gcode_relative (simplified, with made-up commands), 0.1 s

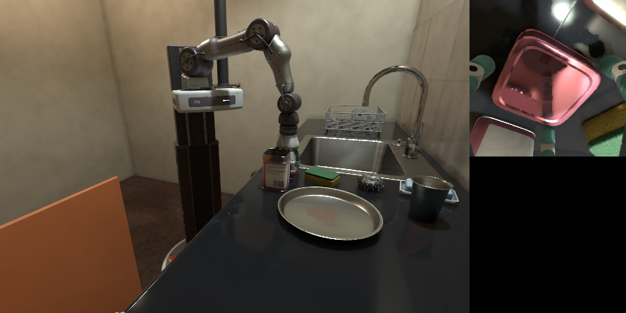R 368 239 22, 0 0 -100, 71 71 0, 95, tips 0 -55 124, 47 27 125, -46 27 125. Camera 1025 -186 328, -89 31 -32, 34 94 -3

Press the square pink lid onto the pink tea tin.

G91 G1 X-0.2 Y-0.4 Z-0.8 A0.0 B0.0 C0.0 S96.4
M100 (thumb) 0.0 -6.3 -1.8
M100 (index) 8.6 4.6 -2.5
M100 (middle) -9.1 5.9 -2.5
